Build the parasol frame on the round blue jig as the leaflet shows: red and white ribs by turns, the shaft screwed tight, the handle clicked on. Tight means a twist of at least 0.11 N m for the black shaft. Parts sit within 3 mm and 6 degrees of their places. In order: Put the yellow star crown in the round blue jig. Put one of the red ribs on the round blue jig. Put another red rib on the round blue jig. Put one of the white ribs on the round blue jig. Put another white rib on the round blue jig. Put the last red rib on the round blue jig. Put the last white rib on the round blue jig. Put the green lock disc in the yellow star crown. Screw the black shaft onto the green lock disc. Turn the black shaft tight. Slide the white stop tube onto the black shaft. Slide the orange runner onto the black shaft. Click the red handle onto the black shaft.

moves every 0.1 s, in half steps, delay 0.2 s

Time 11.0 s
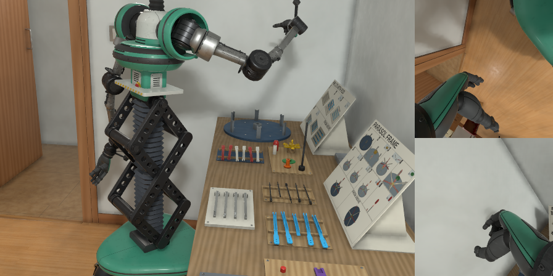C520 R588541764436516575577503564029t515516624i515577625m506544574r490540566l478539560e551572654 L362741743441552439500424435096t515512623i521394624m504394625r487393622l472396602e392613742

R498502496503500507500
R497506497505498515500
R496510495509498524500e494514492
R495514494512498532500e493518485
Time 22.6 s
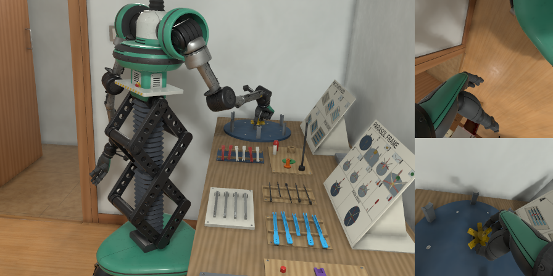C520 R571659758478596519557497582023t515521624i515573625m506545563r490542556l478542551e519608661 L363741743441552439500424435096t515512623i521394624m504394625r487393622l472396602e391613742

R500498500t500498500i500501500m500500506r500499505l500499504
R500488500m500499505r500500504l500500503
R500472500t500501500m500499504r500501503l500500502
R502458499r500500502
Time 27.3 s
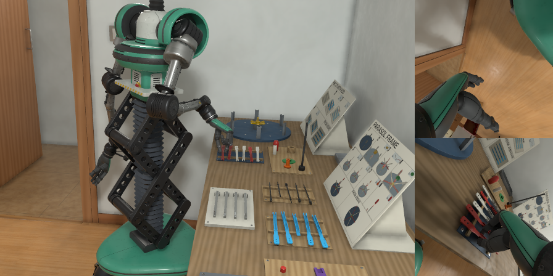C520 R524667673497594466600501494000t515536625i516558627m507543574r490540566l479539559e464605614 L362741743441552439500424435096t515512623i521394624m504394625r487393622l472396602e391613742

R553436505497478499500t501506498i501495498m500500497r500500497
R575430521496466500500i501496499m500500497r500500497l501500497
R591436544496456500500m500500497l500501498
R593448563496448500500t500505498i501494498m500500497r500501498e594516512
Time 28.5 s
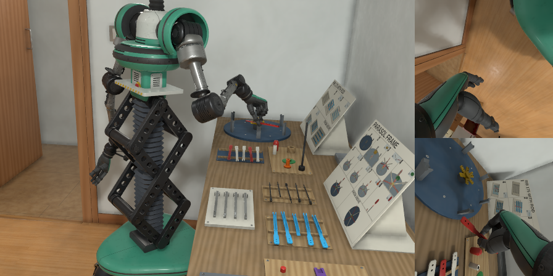C520 R567643706534590472562501578000t515536624i516556626m507544565r490542558l478542552e505607620 L362741743441552439500424435096t515512623i521394624m504394625r487393622l472396602e392613742

R556502593500438496500
R556506598502438495500
R554510603503438497500
R552512608503440497500
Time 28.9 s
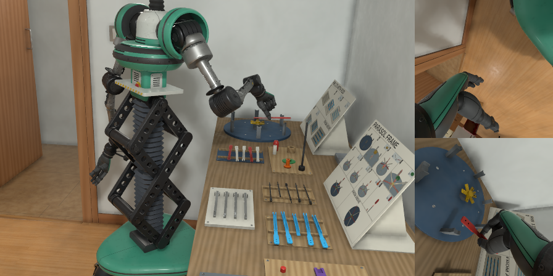C520 R580642726546588489521501598000t515536624i516556626m507545563r490543557l478541551e521603628 L363741743441552439500424435096t515512623i521394624m504394625r487393622l472396602e392613742

R545516613503444497500
R535522616505448496500
R515526605505458496500
R497528589503468497500
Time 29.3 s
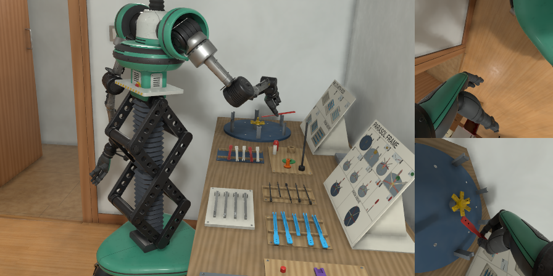C520 R591645750549586510479501598000t515536624i516556626m507545563r490543557l478541551e535597645 L363741743441552439500424435096t515512623i521394624m504394625r487393622l472396602e392613742

R484530562502478499500
R480528538502486499500
R485518516
Rt502506499i501494498
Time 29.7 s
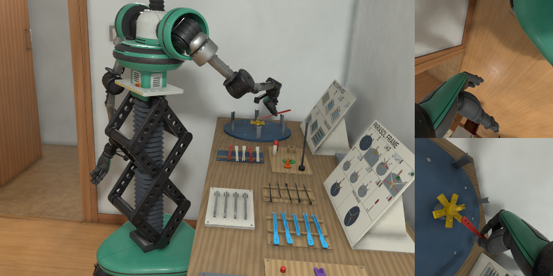C520 R592650767548585521459500591000t515536624i516556626m507545563r490543557l478541551e537593665 L363741743441552439500424435096t515512623i521394624m504394625r487393622l472396602e392613742

Rt502504499i501496498m500499502r499500501l501500502
Rm500499503r500499502
Rt501505499m500499503r500499503l501499503
R500504500505500502500t500505499m500500502
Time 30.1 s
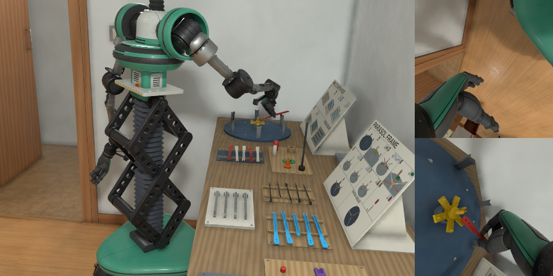C520 R590652768548585522458500591000t516536625i516557625m507545564r490542557l479541552e536593667 L363741743441552439500424435096t515512623i521394624m504394625r487393622l472396602e392613742

R497506499510500502500
R497506499510500502500
R497504499510500502500
R500504500507500501500
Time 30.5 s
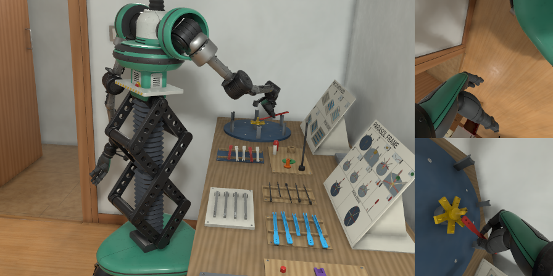C520 R590652768547584526458495591000t516536625i516557625m507544567r490542560l479540554e535594667 L363741743441552439500424435096t515512623i521394624m504394625r487393622l472396602e392613742

hold
R500500500
hold
R500500500499500498500
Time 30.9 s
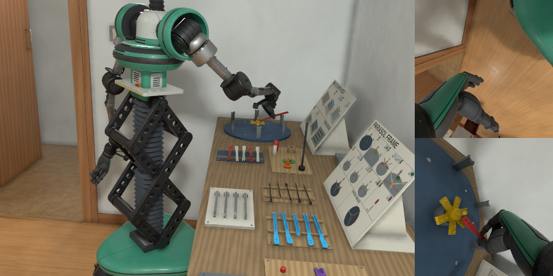C520 R590653768546584529458492590000t516536625i516557625m507544567r490542560l479540554e534595666 L363741743441552439500424435096t515512623i521394624m504394625r487393622l472396602e392613742

R498500501495500494500
R499498503491500491500
R501498502492502493500
R501500502
R500504500500500500500
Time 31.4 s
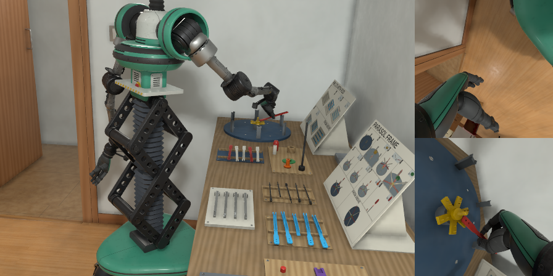C520 R590653768550583527458496591000t516536625i516557625m507544567r490542560l479540554e534595666 L363741743441552439500424435096t515512623i521394624m504394625r487393622l472396602e392613742

R502506499
R502506499
R501506502
R501506502
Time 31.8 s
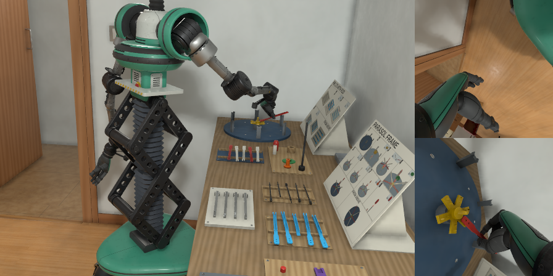C520 R590654768551582525458498591000t516536625i516557625m507544567r490542560l479540554e534595667 L363741743441552439500424435096t515512623i521394624m504394625r487393622l472396602e392613742

R500506500
R500502500
hold
hold
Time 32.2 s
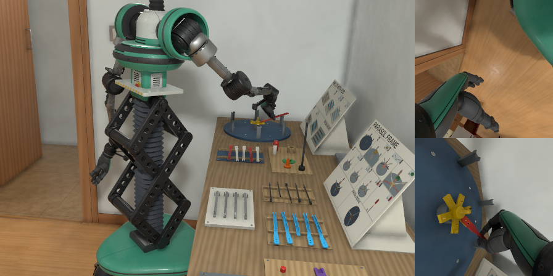C520 R590655768551582525458498591000t516536625i516557625m507544567r490542560l479540554e534595667 L363741743441552439500424435096t515512623i521394624m504394625r487393622l472396602e392613742

Rt500503499i500498499
Rt500499500i500499500
Ri500501500
Rt500498500i500502500
Rt500498500i500502500
Rt500497500i499503500
Rt500496500i499503500m500500502r500500502l500500502
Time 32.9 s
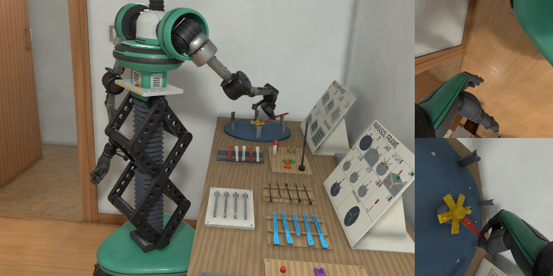C520 R590655768551582525458498591003t515534625i516559625m507544567r490542560l479540554e534595667 L363741743441552439500424435096t515512623i521394624m504394625r487393622l472396602e392613742

Rt500498500l500499503
Rm500500502r500500503l500499504
Ri500501500m499500502
R500494500r500500502
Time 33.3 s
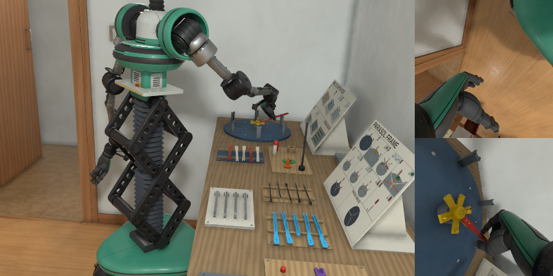C520 R590655768551582525458498591008t515531625i515562625m507544569r490541562l479540556e534595667 L363741743441552439500424435096t515512623i521394624m504394625r487393622l472396602e392613742

R500482500m500500502r500500502l500500501
R498470495498498501500m500500502l500500501
R492460486499496503500m500500502r500499501
R479458463496492506500m500500502r500499501
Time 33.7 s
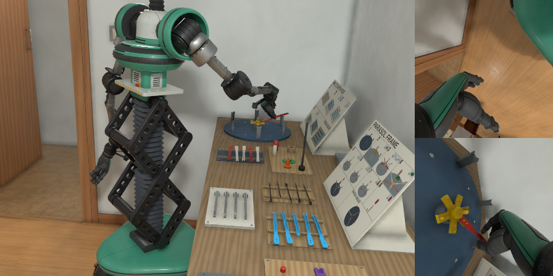C520 R590653768551582525458498591008t515531625i515563625m506544571r490541564l478539559e534595667 L363741743441552439500424435096t515512623i521394624m504394625r487393622l472396602e392613742

R464464435494486511500
R452470414491480515500
R444478402489474518500m500499501
R440484398484470523500
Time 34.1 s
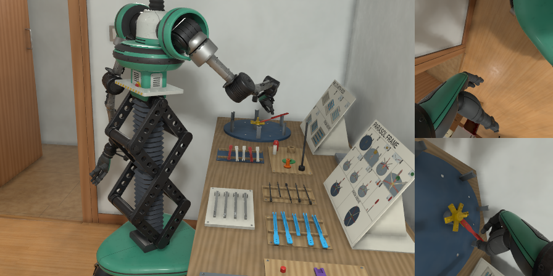C520 R584645759544586526451498587008t515531625i515563625m506544573r490540566l478539559e537595656 L363741743441552439500424435096t515512623i521394624m504394625r487393622l472396602e392613742

R439488396482468524500
R440492398480466523500
R440496398476464524500
R440498398473462523500
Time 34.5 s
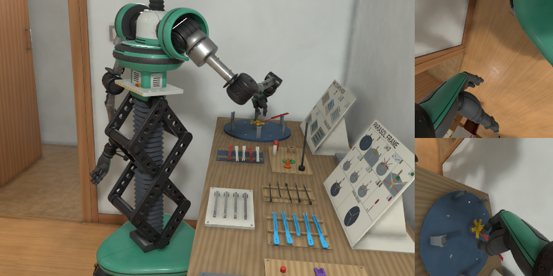C520 R570642737526594524433499575007t515531625i515563625m506543574r490540566l478539559e537592638 L363741743441552439500424435096t515512623i521394624m504394625r487393622l472396602e392613742

R440502398472462521500
R438506399472462520500
R438510399471462518500
R439514400472464515500e500478467
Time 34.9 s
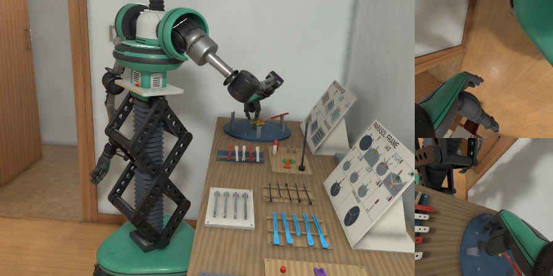C520 R556642715507599510416500554007t515531625i515563625m506543574r490540566l478539559e538587628 L363741743441552439500424435096t515512623i521394624m504394625r487393622l472396602e392613742

R439518400471466513500
R438526403472468511500
R439536405475470507500
R444544416478474506500
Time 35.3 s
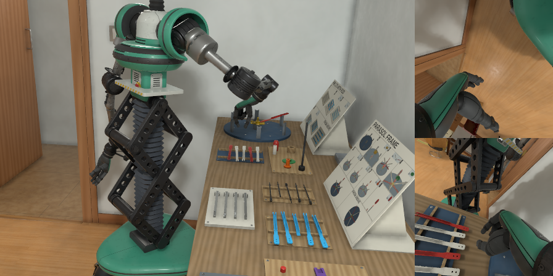C520 R543646693498600491405501531007t515531625i515563625m506543574r490540566l478539559e537583620 L363741743441552439500424435096t515512623i521394624m504394625r487393622l472396602e392613742

R456552432482480504500
R471554456488488503500
R486550478492494502500
R494534492496496500500
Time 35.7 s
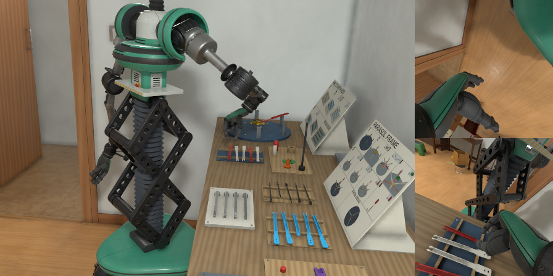C520 R532656676498597476401501514007t515531625i515563625m506543574r490540566l478539559e534582614 L362741743441552439500424435096t515512623i521394624m504394625r487393622l472396602e391613742

R499514498
R500502500
hold
hold
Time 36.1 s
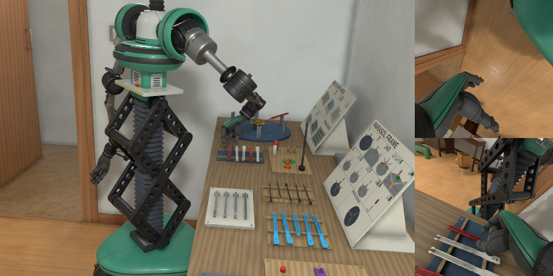C520 R531662674498596473401501511007t515531625i515563625m506543574r490540566l478539559e533584616 L363741743441552439500424435096t515512623i521394624m504394625r487393622l472396602e391613742

R503512501
R503524501502498499500
R500526500
R499522498
R500512500
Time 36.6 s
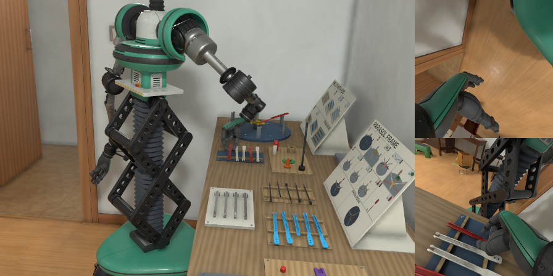C520 R531665674498597474401501511007t515531625i515563625m506543574r490540566l478539559e533585616 L363741743441552439500424435096t515512623i521394624m504394625r487393622l472396602e392613742

R500504500
hold
hold
R503500501t500506500i500495500
R504500500
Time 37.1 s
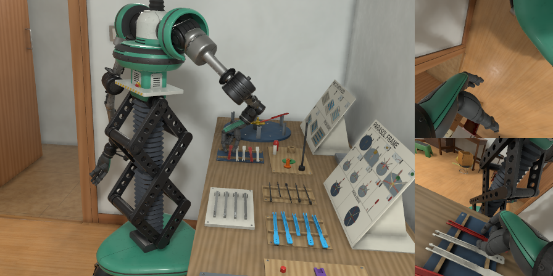C520 R531667674499597474401501511007t515531625i515563625m506543574r490540566l478539559e532587617 L363741743441552439500424435096t515512623i521394624m504394625r487393622l472396602e391613742

Rt500506500i501495500
Rt500506500i501495500
R500498500t500503499i500497499
R500492500t501507497i501493497m500500498r500500499l501500499
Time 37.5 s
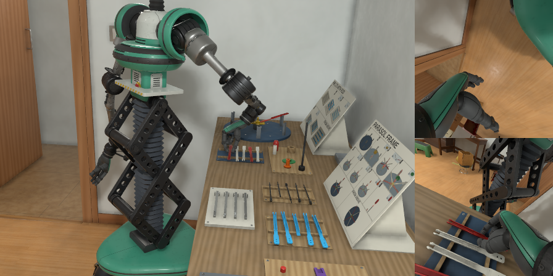C520 R532667674499597474401501511000t515536625i516559626m506543574r490540566l478539559e532587617 L363741743441552439500424435096t515512623i521394624m504394625r487393622l472396602e392613742

R501472502500504500500t501509496i501491496m500500497r500500497l501500497
R503450507498512501500m500500497
R507426525498524501500t501510497m500500497r500500497l501500497
R512412550496538502500m500500497r500500497l501500498
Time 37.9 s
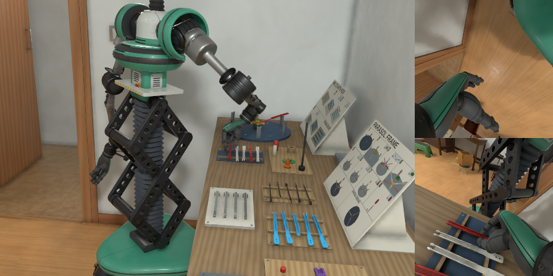C520 R532665674498597474401501512000t515537624i516557625m506543572r490540564l479539558e533586617 L363741743441552439500424435096t515512623i521394624m504394625r487393622l472396602e392613742

R518416573495548502500m500500497l500500498
R520432588495554504500m500500497r500500497l500500498
R522448596495558504500
R524460595496560502500m500500497r500501497l500501498e513510534
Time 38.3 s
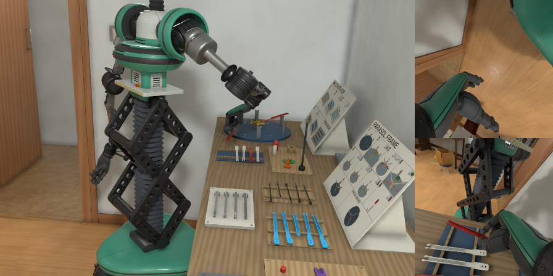C520 R534648684491596473407501536000t515537624i516558625m507544569r490540561l479539555e535582616 L362741743441552439500424435096t515512623i521394624m504394625r487393622l472396602e392613742

R523470593496558502500e511510533
R521478589497558503500m500500497l500501498e506512532
R521484589498558505500r499501499l500501499
R523490589497560503500
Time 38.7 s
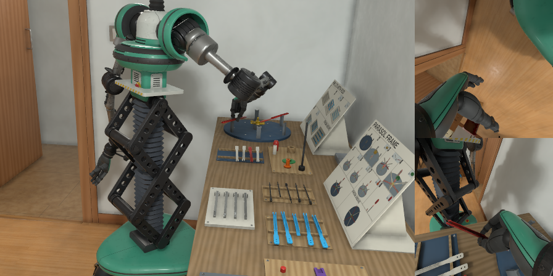C520 R538638704477595477430501572000t515537624i516558625m507544566r491541558l479540553e538585624 L362741743441552439500424435096t515512623i521394624m504394625r487393622l472396602e391613742

R520494588499560503500t501509498m500501499r499501499l500501499
R520498588502558504500
R521502589502558504500
R522506591502560504500
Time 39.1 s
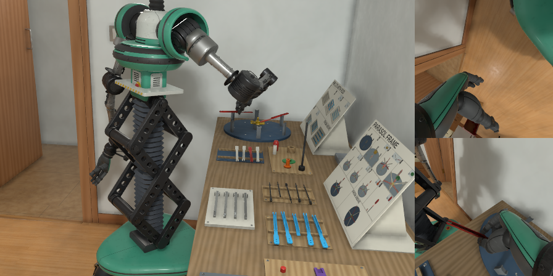C520 R542635723465593487467501594000t515537624i516558625m507544564r490542557l478541551e538588631 L363741743441552439500424435096t515512623i521394624m504394625r487393622l472396602e392613743

R522510596502560504500
R521516598502558504500
R521526603502558504500
R521536603501556502500
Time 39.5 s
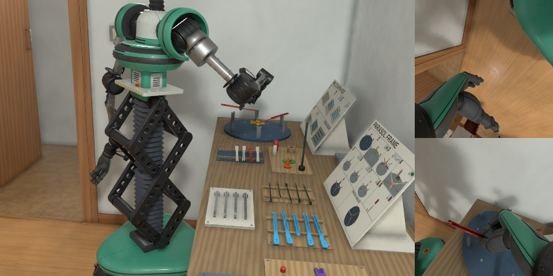C520 R547636743459591504509500600000t515537625i516558625m507545563r490542556l478542551e537593639 L363741743441552439500424435096t515512623i521394624m504394625r487393622l472396602e392613742

R519546590503546501500
R512554569502534499500
R506554541502524499500
R502544519501514497500
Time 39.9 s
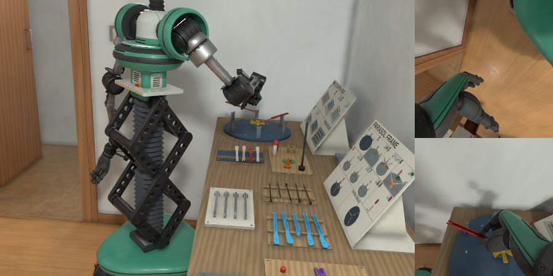C520 R552643765460589520546501589000t515537625i516558625m507545563r490542556l478542551e534598653 L363741743441552439500424435096t515512623i521394624m504394625r487393622l472396602e392613742

R500528504501506497500
hold
hold
R499502498499502498500
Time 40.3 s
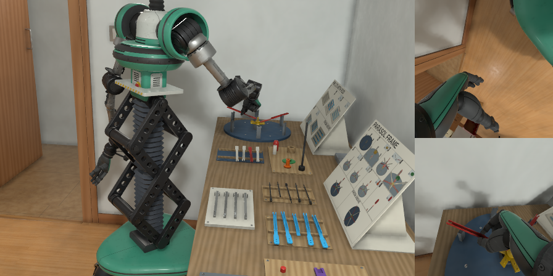C520 R553651771462589525556500583000t515537625i516558625m507545563r490542556l478542551e530600659 L363741743441552439500424435096t515512623i521394624m504394625r487393622l472396602e392613742

hold
R500500500
hold
hold
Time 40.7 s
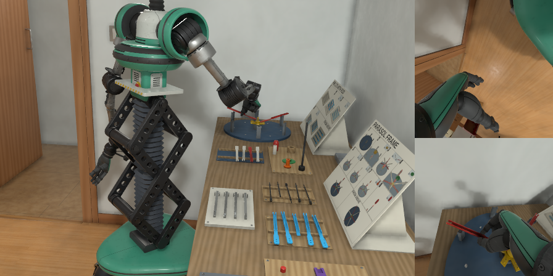C520 R553652771463589526557500582000t515537625i516558625m507545563r490542556l478542551e530601658 L362741743441552439500424435096t515512623i521394624m504394625r487393622l472396602e392613742

R499500498497500503500
R497502499492502506500
R498504501
R498506501
R500508500
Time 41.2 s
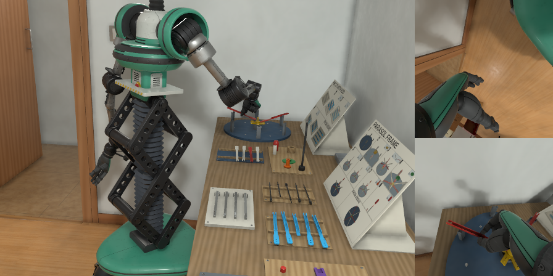C520 R553652771461589524558503582000t515537625i516558625m507545563r490542556l478542551e530600659 L363741743441552439500424435096t515512623i521394624m504394625r487393622l472396602e392613742

R498508501
R498506501
R498506501
R500506500
